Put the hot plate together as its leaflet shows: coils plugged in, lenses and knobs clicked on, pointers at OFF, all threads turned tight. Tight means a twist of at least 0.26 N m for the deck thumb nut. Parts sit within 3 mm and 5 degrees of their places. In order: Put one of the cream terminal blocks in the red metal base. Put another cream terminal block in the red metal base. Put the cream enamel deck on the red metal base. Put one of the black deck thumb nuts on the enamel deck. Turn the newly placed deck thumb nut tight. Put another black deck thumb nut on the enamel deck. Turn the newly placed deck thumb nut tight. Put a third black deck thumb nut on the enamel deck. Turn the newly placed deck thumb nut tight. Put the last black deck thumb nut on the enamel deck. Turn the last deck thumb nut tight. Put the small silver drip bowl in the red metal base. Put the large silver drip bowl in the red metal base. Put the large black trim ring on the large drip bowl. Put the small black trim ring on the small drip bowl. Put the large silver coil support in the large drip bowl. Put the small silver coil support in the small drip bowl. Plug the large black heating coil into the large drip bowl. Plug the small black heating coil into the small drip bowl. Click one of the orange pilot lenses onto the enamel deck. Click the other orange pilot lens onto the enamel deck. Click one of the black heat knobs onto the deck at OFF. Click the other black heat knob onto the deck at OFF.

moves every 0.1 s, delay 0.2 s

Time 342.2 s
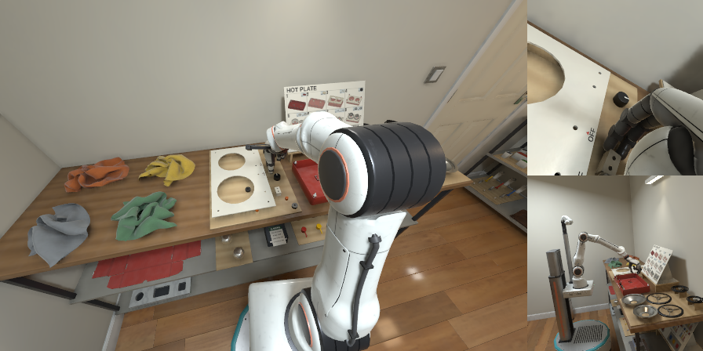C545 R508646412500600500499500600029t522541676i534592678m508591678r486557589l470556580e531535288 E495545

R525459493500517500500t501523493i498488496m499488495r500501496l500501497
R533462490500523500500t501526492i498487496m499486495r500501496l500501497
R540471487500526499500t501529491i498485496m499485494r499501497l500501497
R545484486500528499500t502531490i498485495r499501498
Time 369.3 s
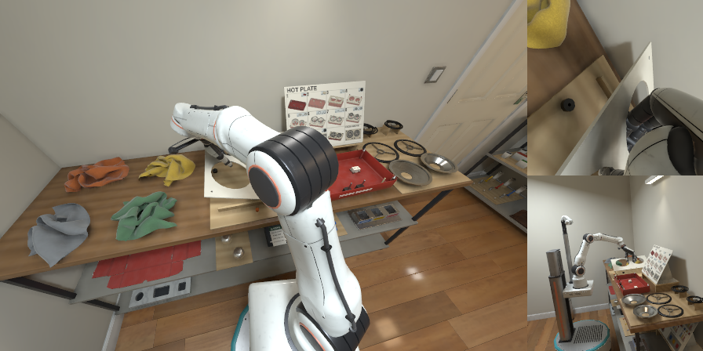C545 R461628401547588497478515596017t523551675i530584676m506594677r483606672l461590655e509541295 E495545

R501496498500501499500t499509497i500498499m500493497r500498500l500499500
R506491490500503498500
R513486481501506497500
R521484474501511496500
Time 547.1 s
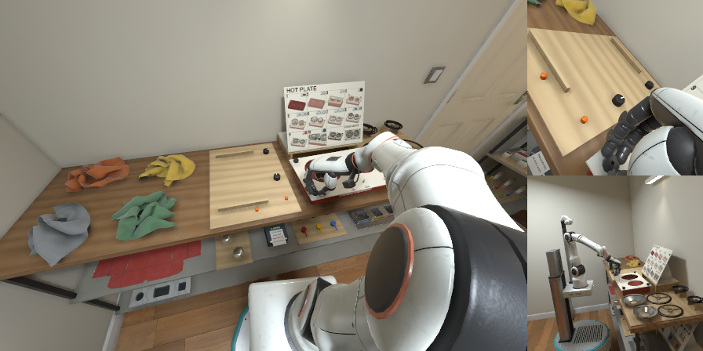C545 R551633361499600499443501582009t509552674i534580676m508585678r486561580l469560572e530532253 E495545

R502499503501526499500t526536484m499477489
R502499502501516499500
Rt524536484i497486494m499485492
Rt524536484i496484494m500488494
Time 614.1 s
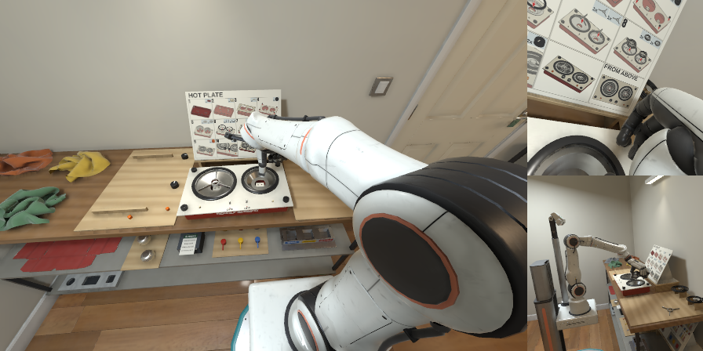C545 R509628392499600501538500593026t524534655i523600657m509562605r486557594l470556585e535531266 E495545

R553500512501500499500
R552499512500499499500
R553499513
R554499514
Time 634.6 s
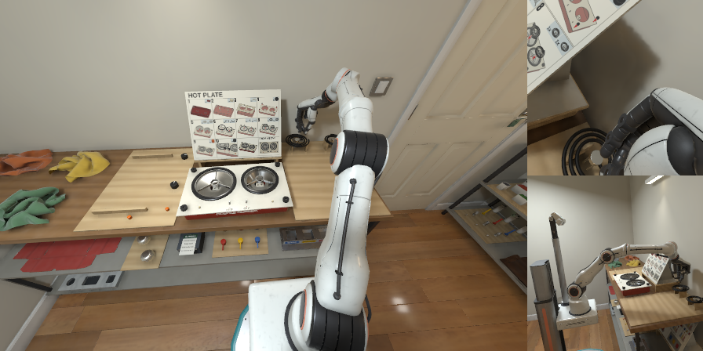C545 R551620453499600501449499586012t521549677i534583678m509583678r486557594l470555585e550559326 E495545

R491513509500529499500
R491513509500528499500
R493511507501522498500
R495511505501514498500
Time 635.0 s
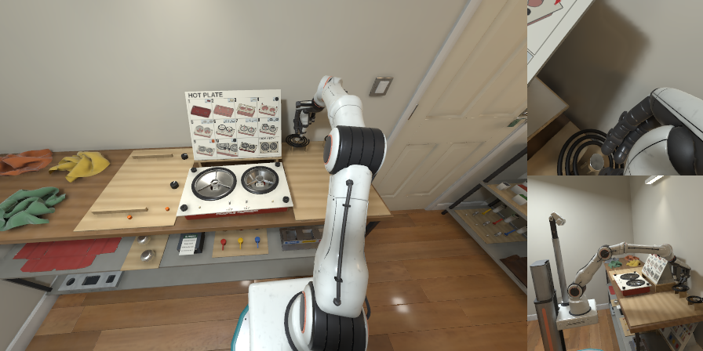C545 R548626458499600499487501599016t522548677i534585678m509585678r486557594l470555585e544555323 E495545

R498510502501507499500
R499510500501503499500
R500510499
R500510499
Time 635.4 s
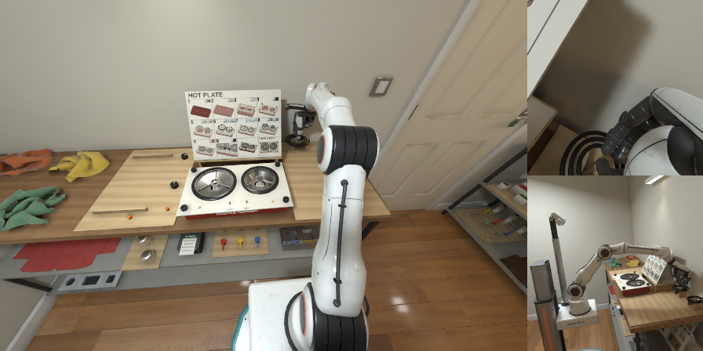C545 R547631459500600500502500600016t522548677i534585678m509585678r486557594l470555585e542555323 E495545

R502509498
R504504495
R507502493
R508502492t500500499
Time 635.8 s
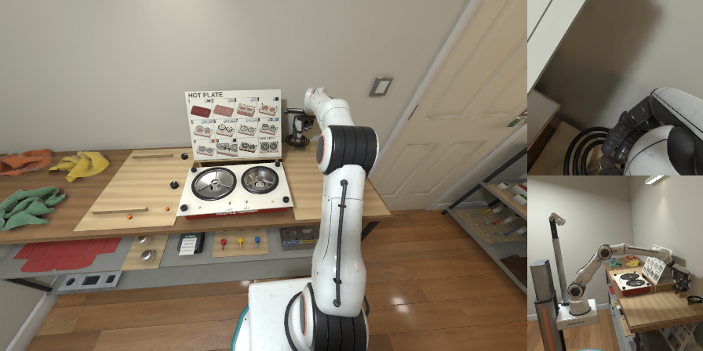C545 R547634459501600501502499600016t522548677i534586678m509585678r486557594l470555585e542554323 E495545

R508502492
R508502492i499499499
R507499494m500501500
R504493496
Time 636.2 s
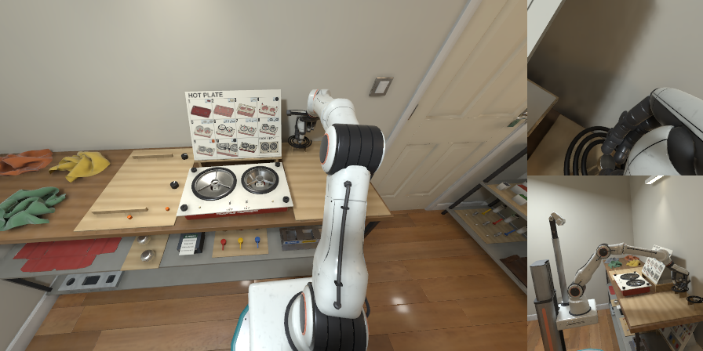C545 R550634456501600501502499600016t522547676i534586678m509585678r486557594l470555585e543552321 E495545

R501487496500504500500t500495500i500505500m500508500
R499483494500511500500t500489500i500512500m500512500
R497485492500515500500t500484500i500516500m500515500
R497488492501515499500t500483500i500517500m500515500
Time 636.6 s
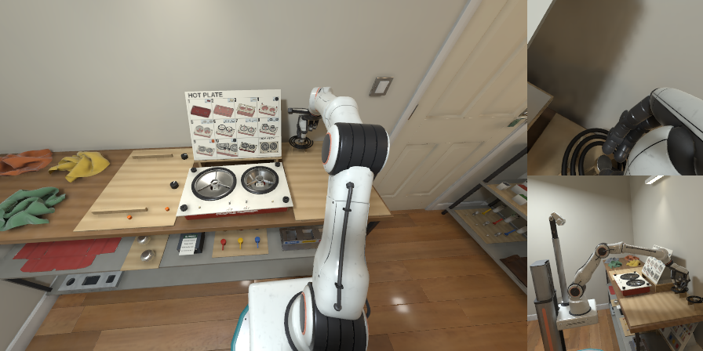C545 R551630454500600501509499600028t521542676i533591678m509592678r486557594l470555585e542550318 E495545

R498491494501512499500t500483500i500517500m500516500
Rt500483500i500517500m500517500
Rt500482500i500516500m500517500
Rt500482500i500516500m500517500
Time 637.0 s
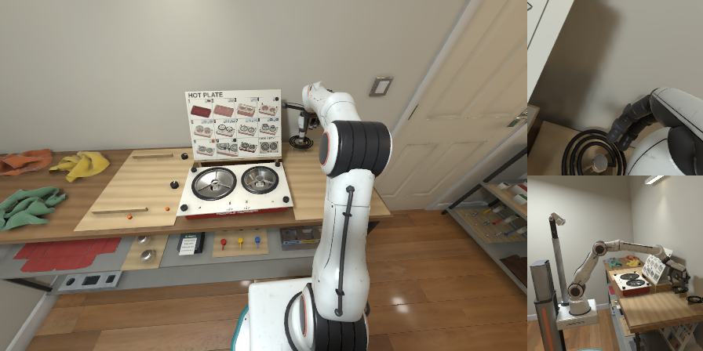C545 R550626452501600502526497597072t521520676i533614678m509614678r486557594l470555585e539548315 E495545

Rt500483500i500516500m500516500
Rt500483500i500513500m500516500
Rt500487500i500513500m500513500
R500499498i500508500m500507500
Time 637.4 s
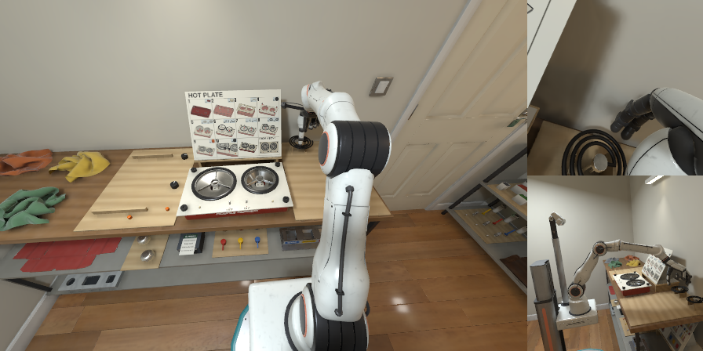C545 R550627452501600502526498597117t521497676i533635678m509636678r486557594l470555585e539548315 E495545

hold
R500499498
hold
hold
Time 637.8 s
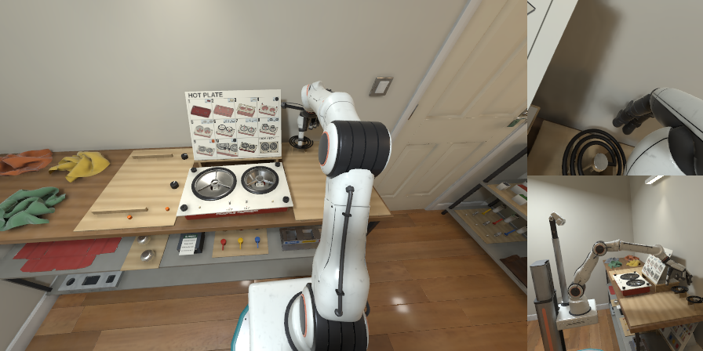C545 R550627452501600502526498597132t521490676i534643678m509643678r486557594l470555585e539548315 E495545

R502509504499499500500
R502518509499497500500
R502524507
R501519502
R500511498
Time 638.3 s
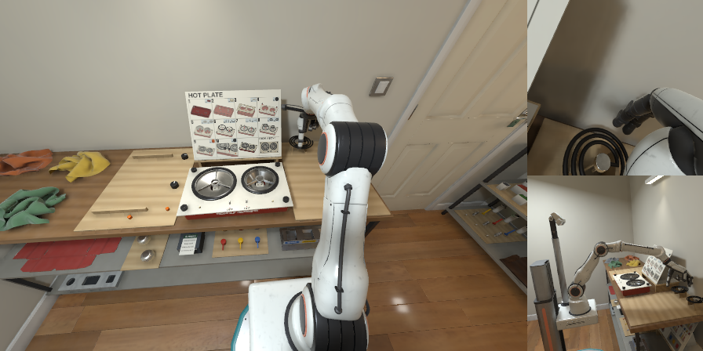C545 R551632454501600501523499597132t521490676i533643678m509643678r486557594l470555585e540551319 E495545

hold
R500499499
Rt500504500i500497500m500498500
Rt500506500i500494500m500495500
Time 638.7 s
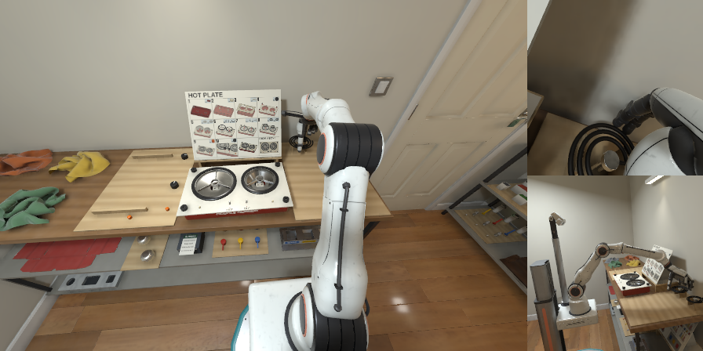C545 R551636455501600501523499597132t521490676i533643678m509643678r486557594l470555585e540551319 E495545

Rt500505500
Rt500505500i500495500m500495500
Rt500503501i500498501m500499500
Rt500509502i500496501m500497500r500501497l500501498
Rt500515502i500493501m500494500r500500496l501501496
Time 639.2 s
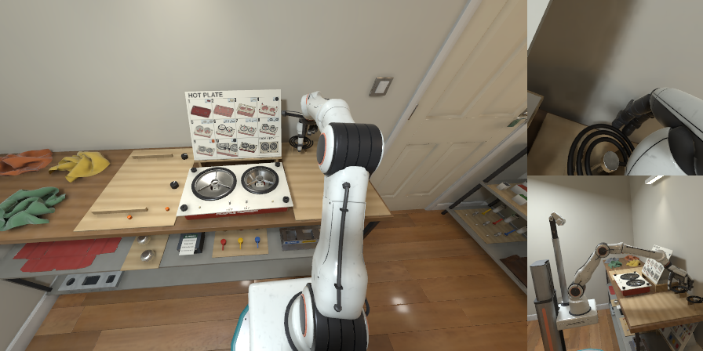C545 R551637455501600501523499597121t521495676i533637678m509638678r486557594l470555585e540551319 E495545

Rt500517502i500492501m500493500r500500496
R500498499r500500496l501501496
R500489499r500500496l501501496
R500478499t501515501i499492501r500501496
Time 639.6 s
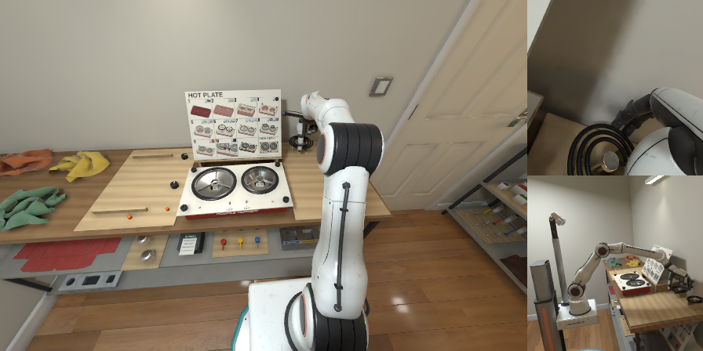C545 R551636455501600501523499597119t521497677i534637678m509638678r486557590l470556581e540551319 E495545

R500470499r500501496l500501497
R501467498
R505466492r499501496l500501497
R508467484
